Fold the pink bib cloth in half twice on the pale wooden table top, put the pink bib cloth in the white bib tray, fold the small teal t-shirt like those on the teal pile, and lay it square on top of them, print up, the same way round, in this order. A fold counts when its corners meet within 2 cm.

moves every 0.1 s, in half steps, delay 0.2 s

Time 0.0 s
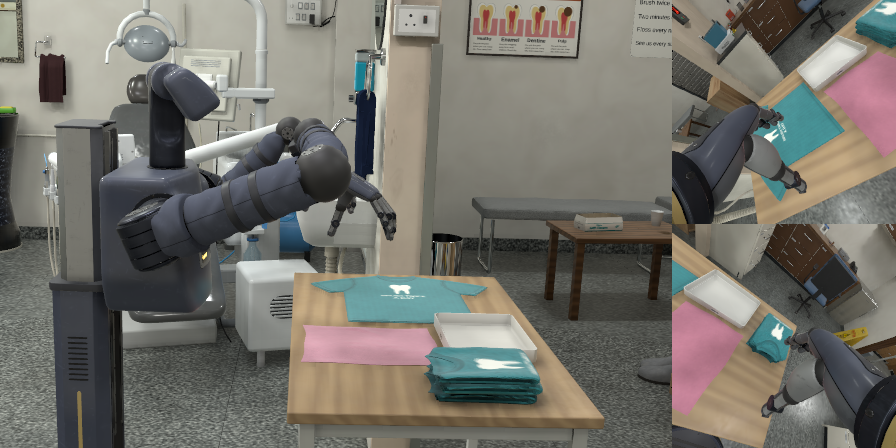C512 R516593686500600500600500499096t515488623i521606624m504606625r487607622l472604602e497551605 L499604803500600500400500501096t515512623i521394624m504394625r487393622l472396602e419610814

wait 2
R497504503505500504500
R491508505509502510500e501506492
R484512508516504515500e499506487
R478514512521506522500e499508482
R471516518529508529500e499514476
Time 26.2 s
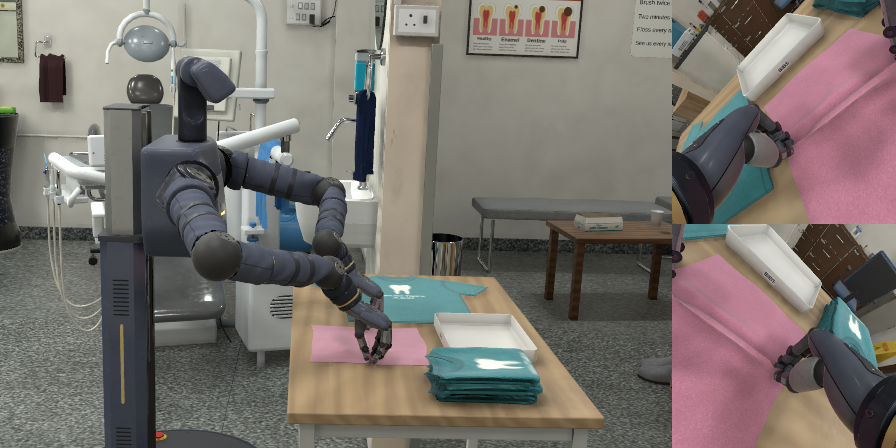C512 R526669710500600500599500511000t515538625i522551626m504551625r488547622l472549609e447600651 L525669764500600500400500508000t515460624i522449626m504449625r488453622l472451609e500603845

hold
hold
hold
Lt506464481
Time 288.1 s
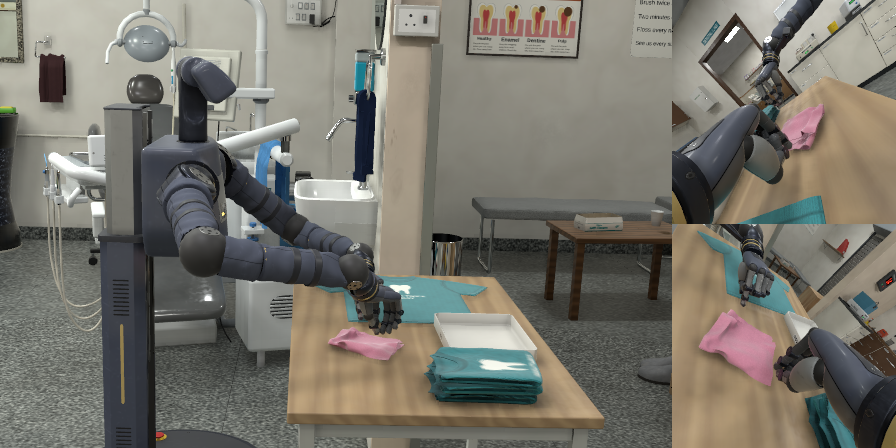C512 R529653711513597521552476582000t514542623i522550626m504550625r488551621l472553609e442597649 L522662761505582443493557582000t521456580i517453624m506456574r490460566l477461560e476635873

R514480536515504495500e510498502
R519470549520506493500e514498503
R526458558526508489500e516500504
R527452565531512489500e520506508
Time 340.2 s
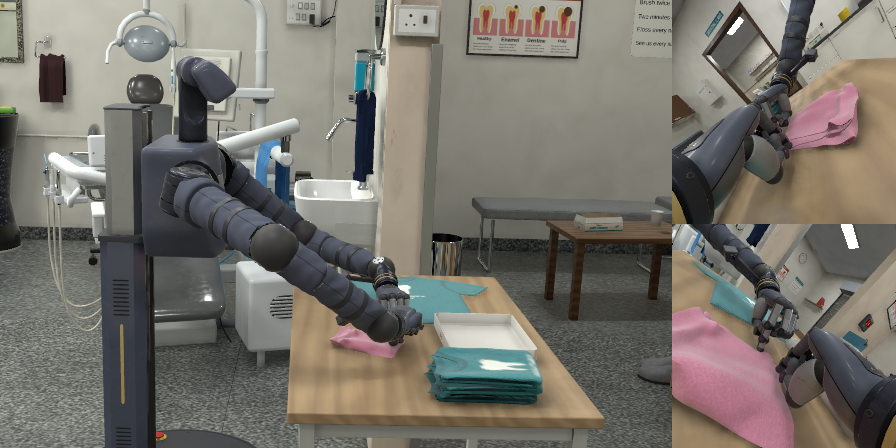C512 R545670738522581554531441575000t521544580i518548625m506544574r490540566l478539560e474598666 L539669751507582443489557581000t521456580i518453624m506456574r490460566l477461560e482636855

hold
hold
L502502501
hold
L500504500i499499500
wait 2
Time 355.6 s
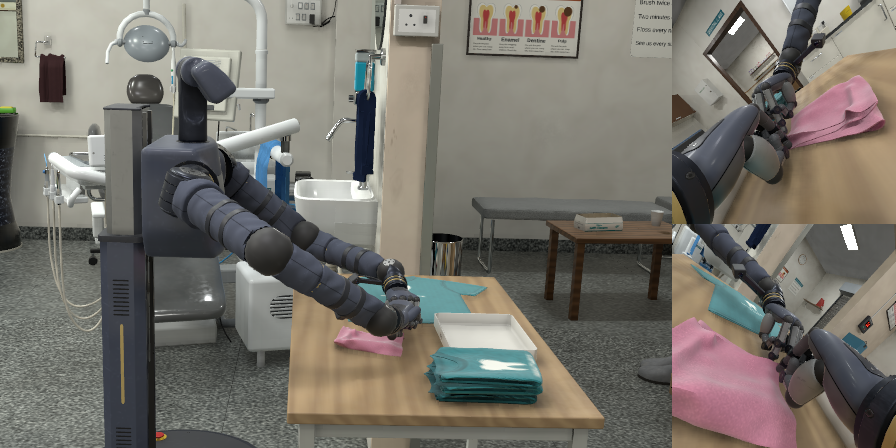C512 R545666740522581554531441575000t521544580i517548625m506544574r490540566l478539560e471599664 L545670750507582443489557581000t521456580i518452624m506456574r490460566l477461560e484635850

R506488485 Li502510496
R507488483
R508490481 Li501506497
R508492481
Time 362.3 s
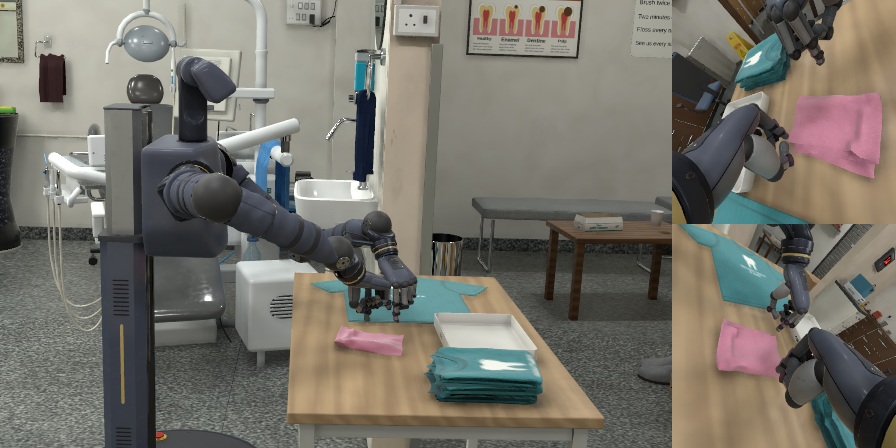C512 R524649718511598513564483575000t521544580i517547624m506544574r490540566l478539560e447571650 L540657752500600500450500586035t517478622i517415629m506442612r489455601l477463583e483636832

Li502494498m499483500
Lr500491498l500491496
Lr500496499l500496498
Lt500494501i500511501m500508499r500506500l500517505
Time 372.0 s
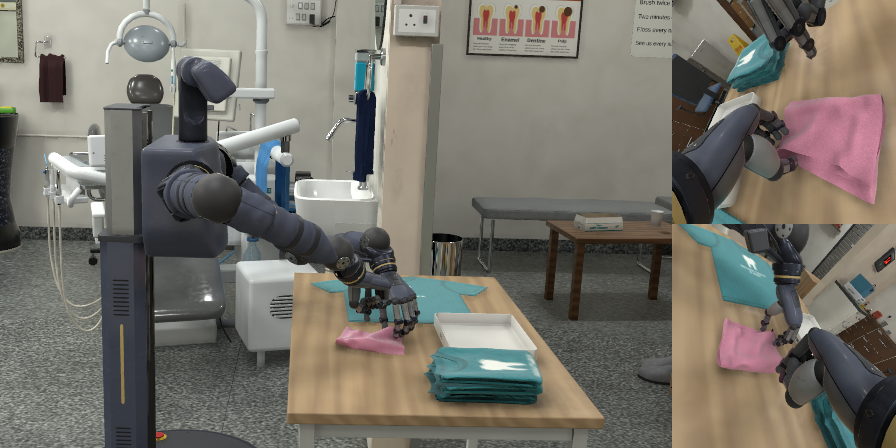C512 R524649718511598513564483575000t521544580i517547624m506544574r490540566l478539560e447571650 L540666747502600497450503586037t515479624i521427625m504427625r487429622l472427609e481638831

Lt500499500
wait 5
L500488500e498502495
L499476502e499500493
L499468502498500499500
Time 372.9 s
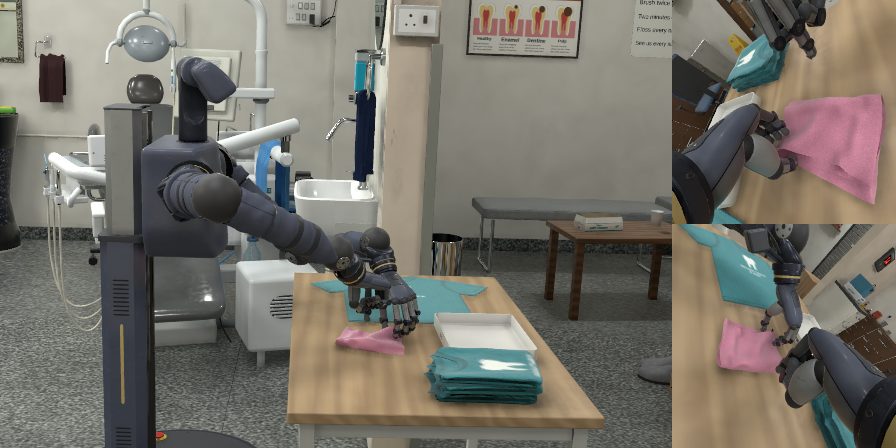C512 R524649718511598513564483575000t521544580i517547624m506544574r490540566l478539560e447571650 L540665747502600497450503586035t515478624i521428625m504428625r487428622l472426609e481638830

L499466502494502498500
L501470507489506495500e507496525
L504478512484510491500e508498540
L508482518482512491500e500504541
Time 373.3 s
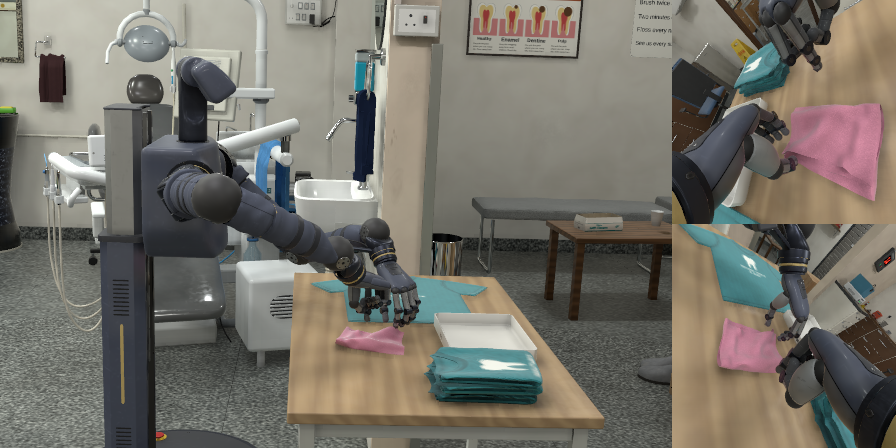C512 R524649718511598513564483575000t521544580i517547624m506544574r490540566l478539560e447571650 L540658747504600493452508587035t515478624i521428625m504428625r487428622l472426609e482637832

L511486522481512492500e494510536
L515488528480512492500e489512537
L517490533480510492500
L516496535483510493500
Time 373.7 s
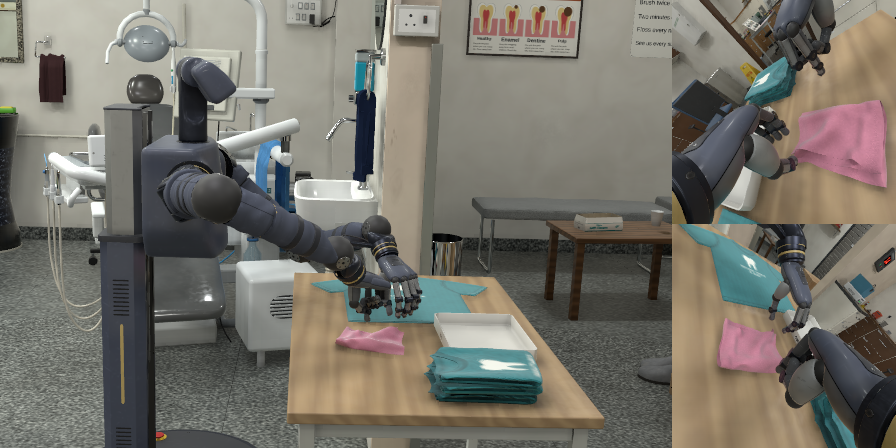C512 R524649718511598513564483575000t521544580i517547624m506544574r490540566l478539560e447571650 L543655752509597478461524589035t515478624i521428625m504428625r487428622l472426609e481639841

L516498530485510494500
L515498526489506495500
L510500517493504497500
L504502510
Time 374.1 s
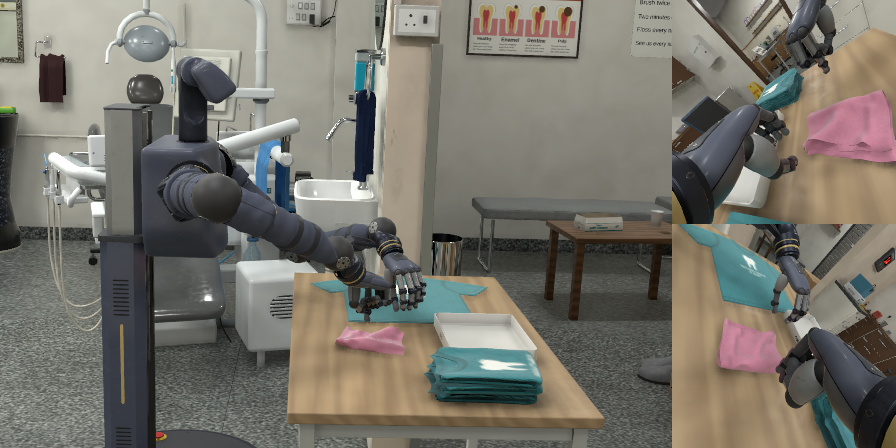C512 R524649718511598513564483575000t521544580i517547624m506544574r490540566l478539560e447571650 L546654758512593467468536588035t515478624i521428625m504428625r487428622l472426609e479641847

L501500503498500499500
hold
hold
hold
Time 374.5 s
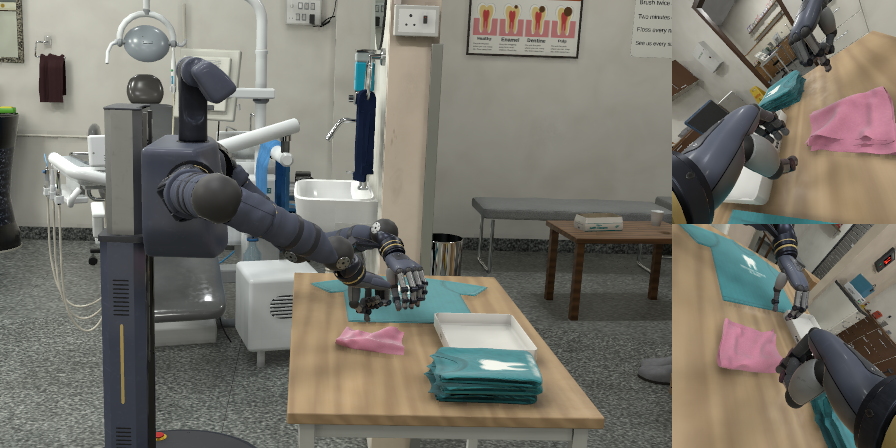C512 R524649718511598513564483575000t521544580i517547624m506544574r490540566l478539560e447571650 L547654759513593465469538587035t515478624i521428625m504428625r487428622l472426609e479641847

Rt500500508i499510503m500500504
Rt498492529i499524505m499503521r500498513l501498505
Rt495469543i499545503m498525543r499508537l500500526
Rt495450535i502548497m498548544r497544554l497525546
Rt496451516i505535496m499558529r498561542l493555541
Rt499471501i504518496r499552518l494559519
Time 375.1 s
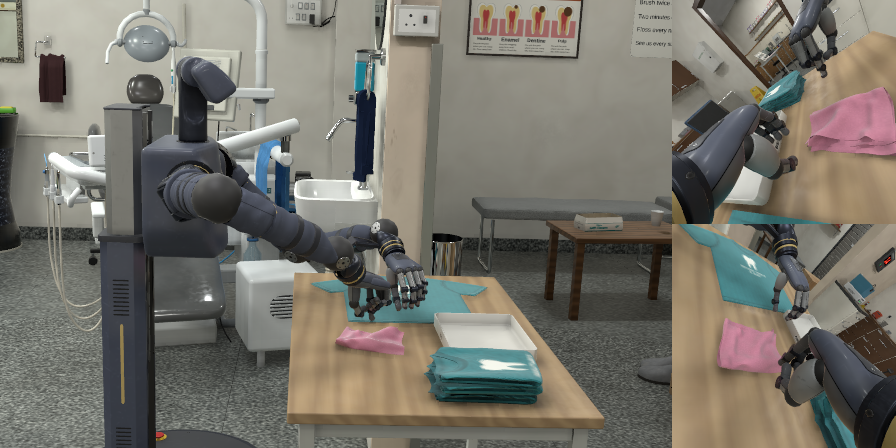C512 R524649718511598513564483575023t517529617i516580629m505554608r489541592l479536576e447571650 L547654759513593465469538587035t515478624i521428625m504428625r487428622l472426609e479641847

Rt500488497m500521500r500524501l497543496
Ri501501500r500514498l501515494
Ri501500500l501509496
Rl500505497
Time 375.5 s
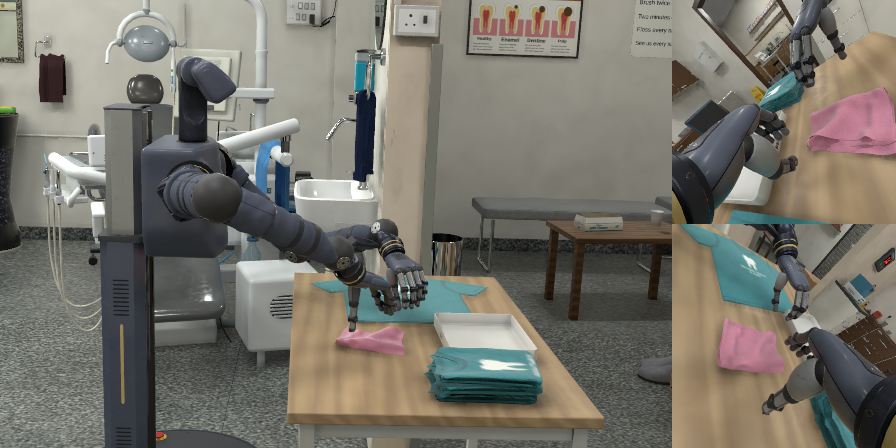C512 R524649718511598513564483575096t515490624i520606624m504605625r488599623l472599605e447571650 L547654759513593465469538587035t515478624i521428625m504428625r487428622l472426609e479641847

Re493514495
Re491528494
Re490532494
Re490532494
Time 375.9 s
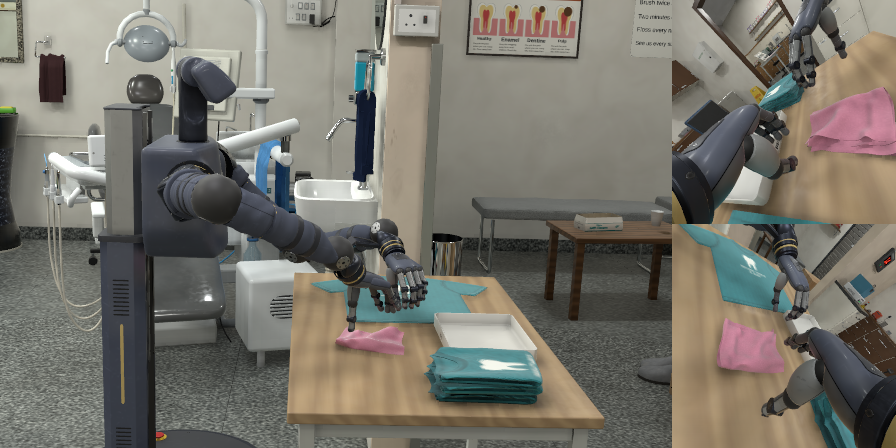C512 R524649718511598513564483575096t515488623i521604625m504607625r488607622l473602604e446574650 L547654759513593465469538587035t515478624i521428625m504428625r487428622l472426609e479641847

R499500502e491528494
Re490526494
Re491526496 Le498502499
Re491524496 Le499502497
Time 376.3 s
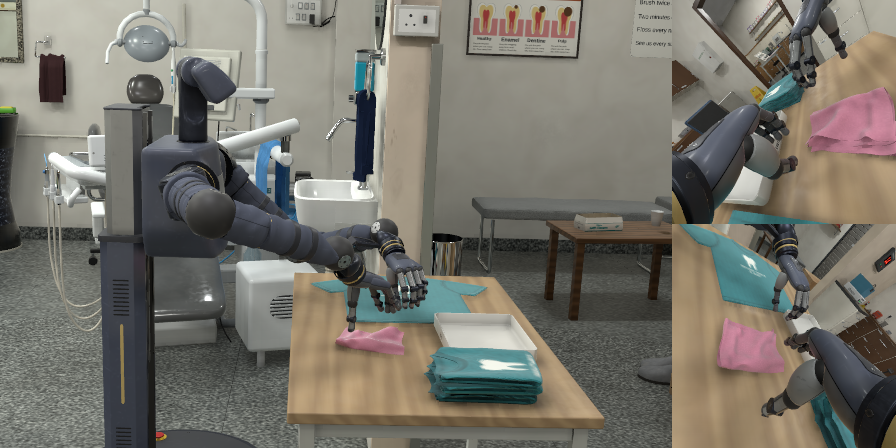C512 R524649719511599513564483575096t515488623i521604625m504607625r488607622l473602603e444581648 L547654759513593465469538587035t515478624i521428625m504428625r487428622l472426609e479641847

Re493522497 Le501500498
Re492520499
Re494520500 L499500502e502500501
Re494520500 Le501496503
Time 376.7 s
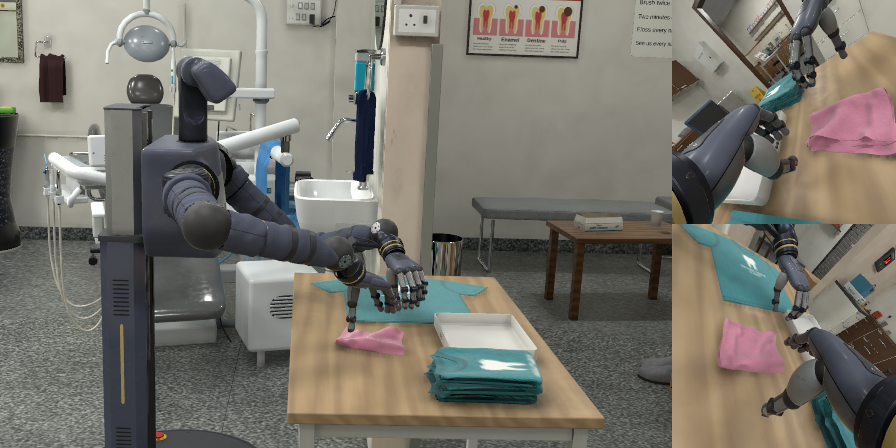C512 R524649718511599513564483575096t515488623i521604625m504607625r488607622l473602603e442586648 L547654759513593465469538587035t515478624i521428625m504428625r487428622l472426609e479641847

Re494518500
Re494518500
Re494518500
Re494518500
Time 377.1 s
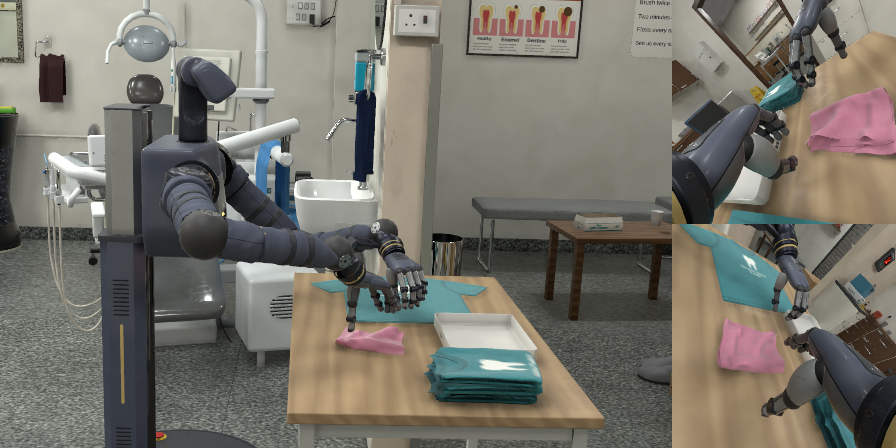C512 R523649718511598513564483575096t515488623i521604625m504607625r488607622l472603603e441590648 L547654759513593465469538587035t515478624i521428625m504428625r487428622l472426609e479641848

Re494520500 L500500500
Re495524502
Re495524502
Re495522502
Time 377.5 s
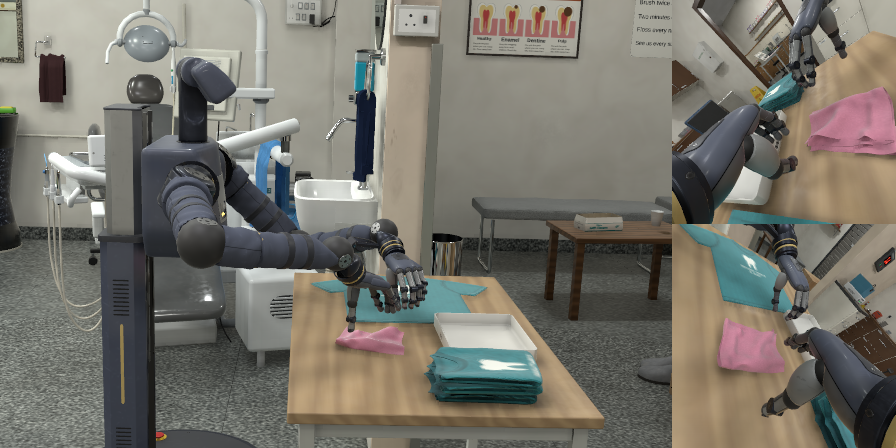C512 R524649718511598513564483575096t515488623i521604625m504607625r488607622l472603603e440595648 L547654759513593465469538587035t515478624i521428625m504428625r487428622l472426609e479641848

Re495524502
Re496528505
Re494528504
Re493532506
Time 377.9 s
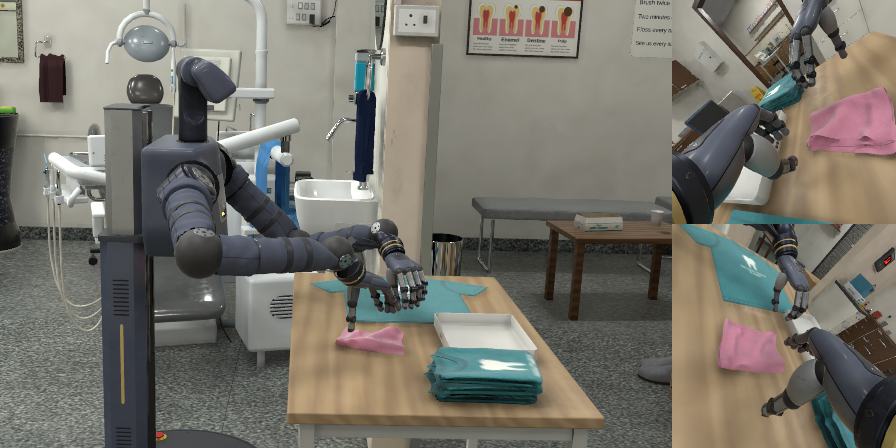C512 R524649719511598513564483575096t515488623i521604625m504607625r488607622l472603603e439600649 L547654759513593465469538587035t515478624i521428625m504428625r487428622l472426609e479641848

Rt500504501i500498500m500497500r500498500l500498501e493538508
R497500503498502499500t500516502i500490501m500489501r500490500l500492504 L501500503
R493500506497504501500t500518502i500489501m500487501r500488500l500490505 L500498506
R487500512499506502500t500515500i500492499m500487500r500489500l500489504 L501494513502498501500
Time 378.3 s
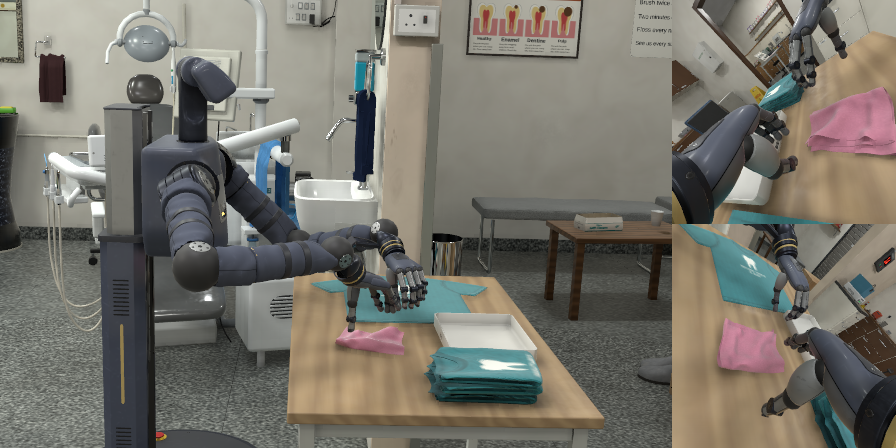C512 R523650719511598513564483575096t515490623i521602626m504605625r488606622l473601604e438606650 L547654759513593465469538587035t515478624i521428625m504428625r487428622l472426609e479641848

R480504518498508504500t500511500i500492499m500488500r500489500l500488502e494504500 L501494518
R478504523497506503500t500512500i500490500m500488500r500489500l500489501e493544512 L502494520500498500500
R481504525497506503500t500514500i500488500m500488500r500489500l500488500e489604537 L502494522500496500500
R482506518497510503500t500506500i500488500m500488500r500489500l500495500e482644566 L502492522502496501500
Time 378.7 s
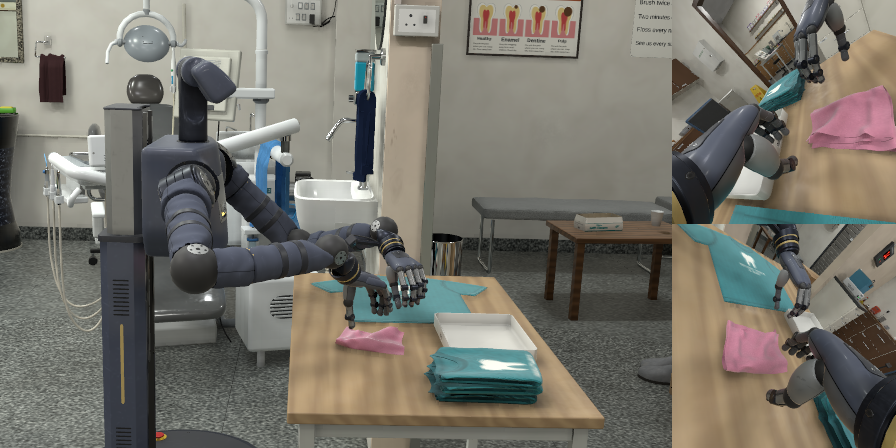C512 R520650721510599511568485572065t515509624i521589625m504588625r488590622l473585609e436610651 L547653762513593465468537587035t515478624i521428625m504428625r487428622l472426609e479641850

R479508515496514505500t500503500i500489500m500489500r500488500l500495500e482644586 L503490525
R477510514494514504500t500502500i500495500m500495500r500495500l500497500e488622592 L504488528502498501500
R478510517494512504500i500496500m500497500r500495500e495600591 L503488529502496501500
R480512518495512507500t500499500e501582589 L503488529502496501500
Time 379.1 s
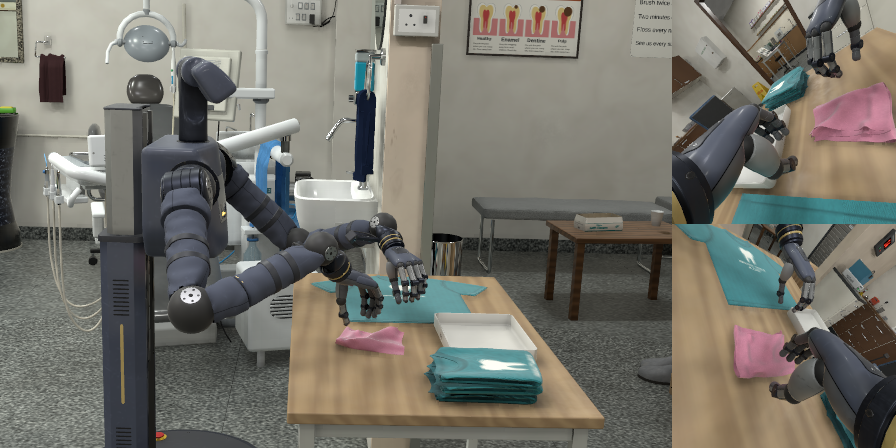C512 R516651725508599508574488566041t515518625i521575626m504574626r488576622l473577609e433639668 L548651767513593467466536587035t515478624i521428625m504428625r487428622l472426609e478640854

R484512517495512507500t500507499i500494499m500496499e502562579 L503490529502496501500
R487510516494510504500t500501500i500499500m500499500e503544568 L502488531500496500500
R488510513494510504500t500508498i500496499m500498499e501534556 L504488534502496501500
R489512511496510505500t500499500i500502500m500501500e498526547 L502488531502496501500
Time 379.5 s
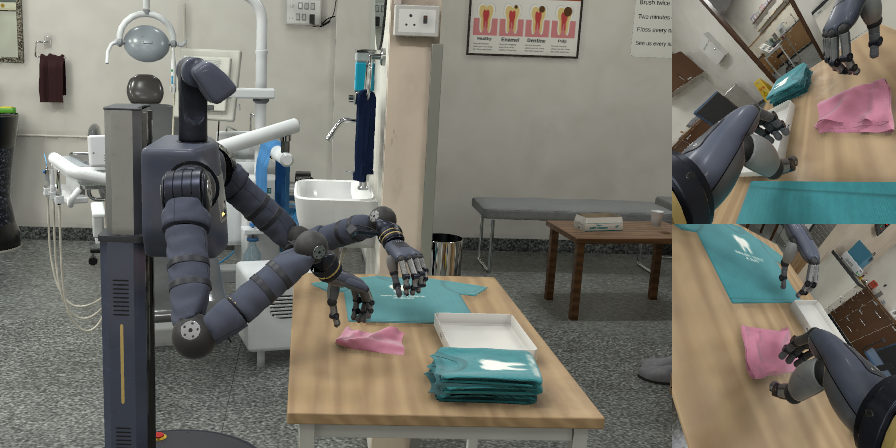C512 R511654729505600504580493559034t515522624i521570625m504571625r488573622l473575609e432653685 L549648774514594468463535586035t515478624i521428625m504428625r487428622l472426609e478640858

R492514510498508504500e495518533 L502488531500494500500
R493514508498504504500e492512520 L504488534500494500500
R493516506497504503500e490508513 L504486534500494500500
R496518505e488506513 L504486534500492500500
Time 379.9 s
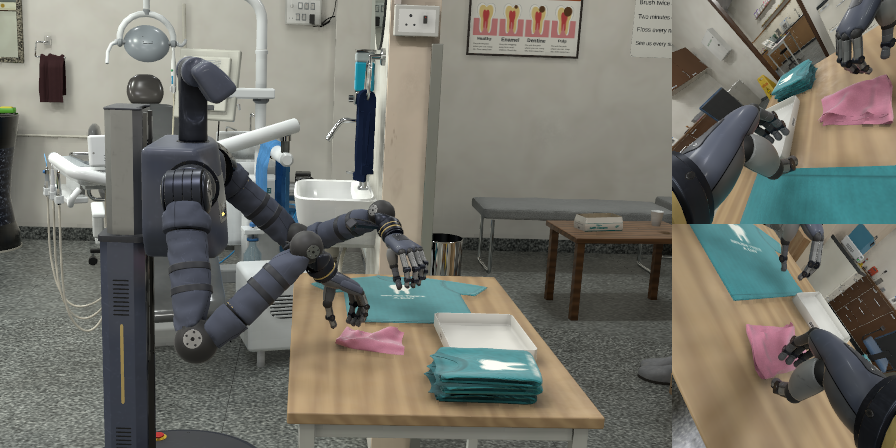C512 R509657731502600502584497554033t515523624i521571625m504571625r488573622l473575609e431658693 L549646781515594469460534585035t515478624i521428625m504428625r487428622l472426609e477639863

R497518503499504502500 L502488531500494500500
R497516503 L502488527500496500500
R499512502499502502500e494508515 L503492519499496502500
R500508500e496508520 L501494513
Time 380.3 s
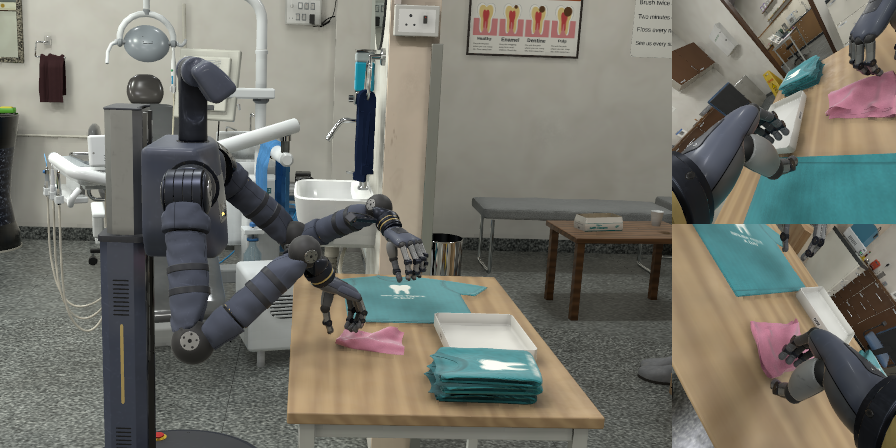C512 R508661731501600501586499551034t515522624i521572625m504572625r488573622l473575609e428659695 L550643788517594470456535583035t515478624i521428625m504428625r487428622l472426609e476638867

R500504500e497506512 L501498507502498501500
hold
hold
L500498500
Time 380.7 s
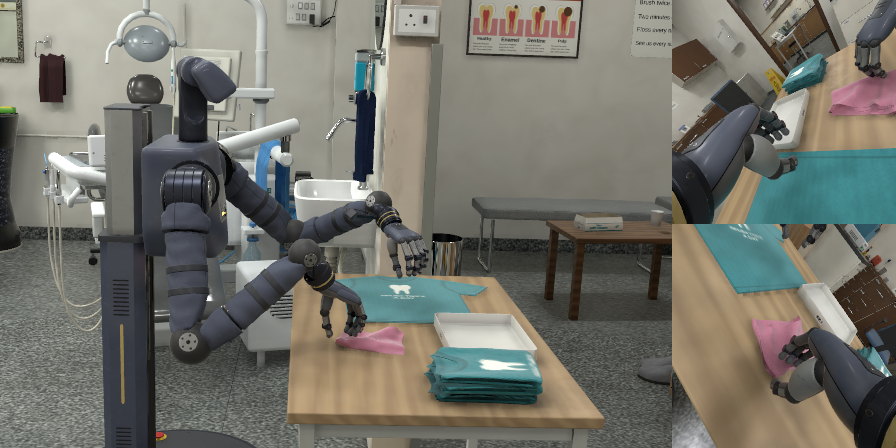C512 R508662732500600500586500551034t515522624i521572625m504572625r488573622l473575609e428660698 L551642791516594470454534582035t515478624i521428625m504428625r487428622l472426609e476638868

hold
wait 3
R500502500
R500504500
R500508500
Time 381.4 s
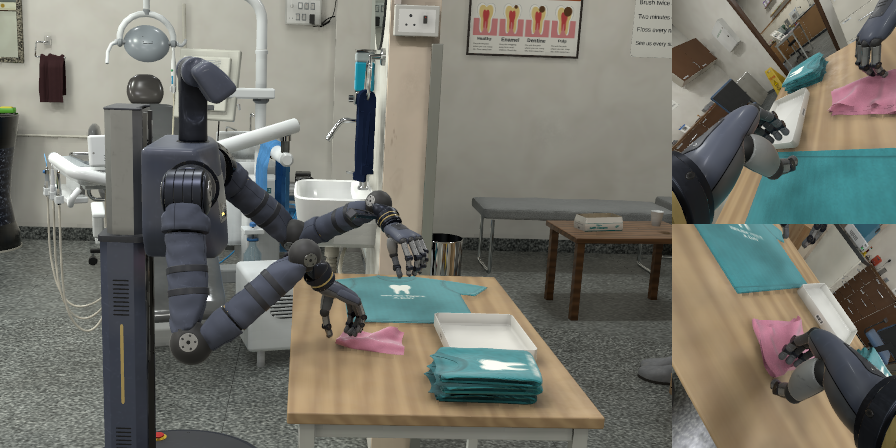C512 R508663732500600500586500551034t515522624i521572625m504572625r488573622l473575609e428660697 L551642791516594471454534582035t515478624i521428625m504428625r487428622l472426609e476638868

R500510500
R501512498e492504510
R501512498e491508518
R501512498e491508522
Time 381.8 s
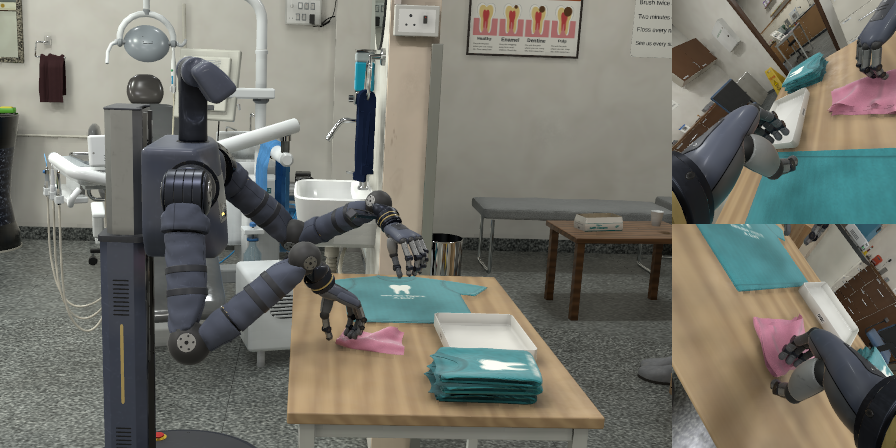C512 R508665731500600500586500551034t515522624i521572625m504572625r488573622l473575609e426661698 L551642791516594471454534582035t515478624i521428625m504428625r487428622l472426609e476638868

R498514499e491508522
R498514499
R500510500 L500498500
R500508500
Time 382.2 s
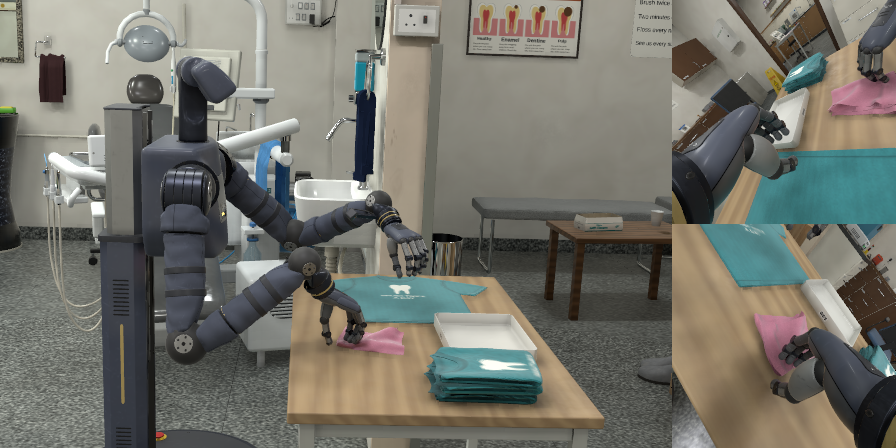C512 R508668731500600500586500551034t515522624i521572625m504572625r488573622l473575609e424662702 L551642791516594471454534582035t515478624i521428625m504428625r487428622l472426609e476638868

R500506500
hold
hold
Rt500504500i500496500m500496500r500494500l500495500
hold
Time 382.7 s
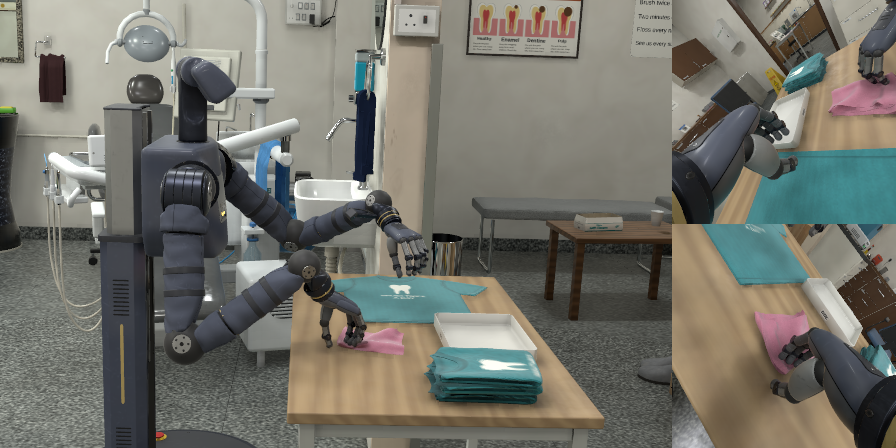C512 R508668731500600500586500551034t515522624i521572625m504572625r488573622l473575609e424662703 L551642791516594470454534582035t515478624i521428625m504428625r487428622l472426609e476638868

Rm500496500r500494500l500495500
Rt500503500i500496500m500496500r500494500l500495500
Rt500503500i500496500m500496500r500494500l500495500
Rt500503500i500496500m500496500r500494500l500495500
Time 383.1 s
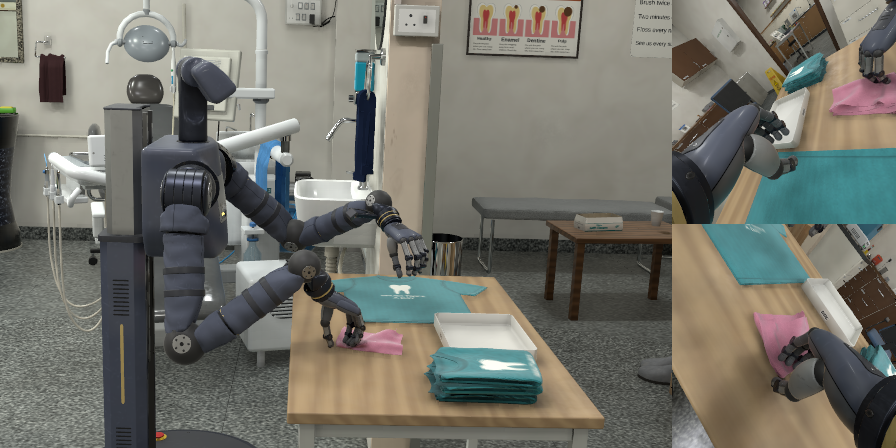C512 R508668731500600500586499551026t515526624i521568625m504567625r488566622l472569609e424662703 L551642791516594470454534582035t515478624i521428625m504428625r487428622l472426609e476638868

Rt500503500i500496500m500496500r500494500l500495500
Rt499503500i500496500m500496500r500494500l500495500
Rt499504500i500496500m500496500r500494500l500495500
Rt500504500i500495500m500496500r500494500l500495500
